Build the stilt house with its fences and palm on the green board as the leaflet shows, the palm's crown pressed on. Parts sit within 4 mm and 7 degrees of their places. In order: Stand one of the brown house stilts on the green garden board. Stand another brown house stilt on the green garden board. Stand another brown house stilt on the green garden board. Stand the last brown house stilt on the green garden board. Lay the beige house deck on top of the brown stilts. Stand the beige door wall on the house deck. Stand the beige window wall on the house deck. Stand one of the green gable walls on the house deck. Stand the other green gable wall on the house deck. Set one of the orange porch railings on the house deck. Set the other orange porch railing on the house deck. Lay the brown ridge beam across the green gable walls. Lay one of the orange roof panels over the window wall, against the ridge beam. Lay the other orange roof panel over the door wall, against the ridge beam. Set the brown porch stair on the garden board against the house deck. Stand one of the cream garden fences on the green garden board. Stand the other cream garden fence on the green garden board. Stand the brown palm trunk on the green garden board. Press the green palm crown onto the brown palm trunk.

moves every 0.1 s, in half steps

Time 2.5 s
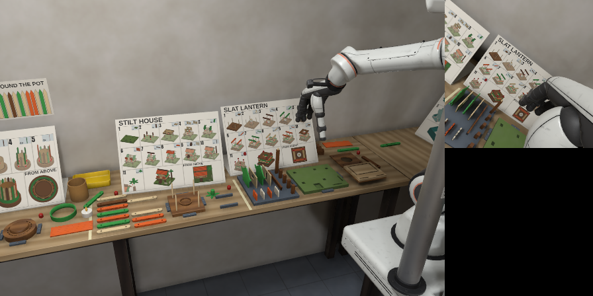C527 R580638556500600499471501596136t521484675i530648677m506649678r482650673l460647646e657552447

hold
hold
hold
Ri499500500m500497500
Ri497500500m500473498r500485502l500497502
Ri494500500m501438479r501441491l502469509
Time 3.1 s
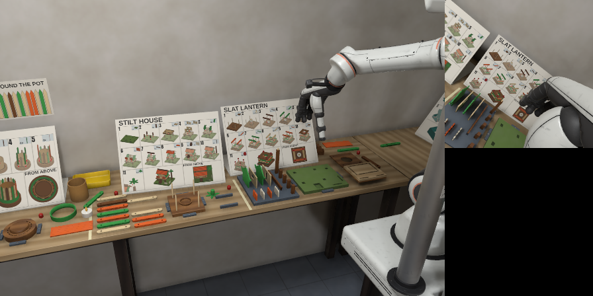C527 R580638556500600499470501596134t521485675i528648677m506631677r482639674l460644647e657552447

Ri493500499m502424446r502417458l509424494
Rm503445439r503430425l510414454
Rm502477458r502469435l506446436
Rm501495484l501487452
Rm500499491r501500491l499502479
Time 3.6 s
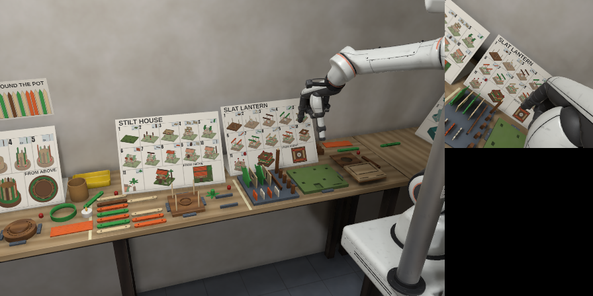C527 R580638556501600499471501596097t521484675i522643678m509562612r485557596l469555591e657552447

Ri500501500m500500493r501500497l501502491
R503502498499496498500t500506501i500496500
R504508495497490495500t500511501i500490500l501500498
R505512493496484493500t500513501i500488500
R506516490493478492500t500513500i500489500
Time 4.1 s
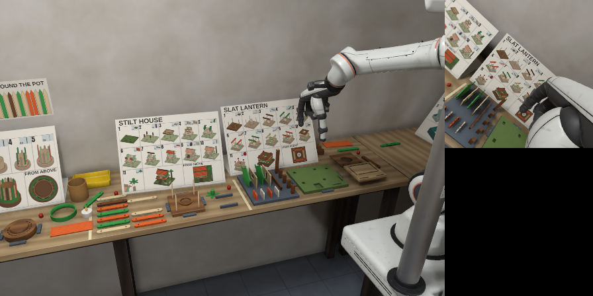C527 R581640555505600497462504592078t522497677i522632678m509562605r486557594l470556585e657552448

R509518488492476491500t499512500i499488500
R508518489491474489500t499512500i499488500
R507516487494472490500t500513500i500489500
R505516488495472491500t500512500i500489500
R505516488493472492500t500511500i500488500
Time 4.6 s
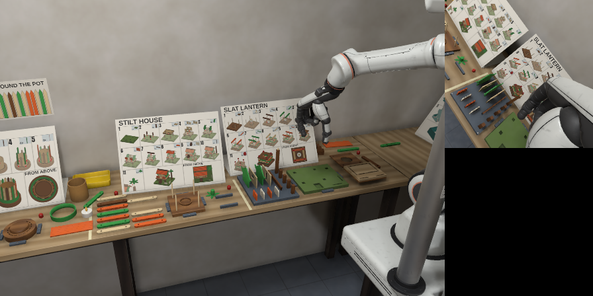C527 R583645551516599494440515579050t521516677i521613678m509562605r486557594l470556585e654551450

R504514491494472494500t500510500i500488500
R502512492495472496500t500510500i500487500
R502512492496470497500t500510500i500487500
R501510493498470497500t500510500i500487500
R499510494499470498500t500510500i500494500
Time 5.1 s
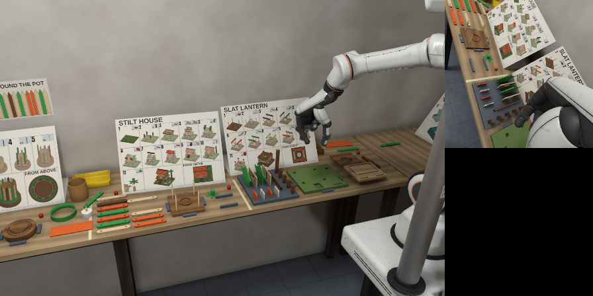C527 R583649549522597496421520558024t521532677i522594679m509561605r486557594l470556585e652551453

R498508497498470501500t500511500i500493500
R498506497498472501500t500511500
R496506497501472502500t501503499i501491498m500500499r500500499l501500499
R496506500502470503500t501514496i502483495m500500496r500501496l501501497
R496506500502470503500t500499500i499500500m500500501r499500500l501500500
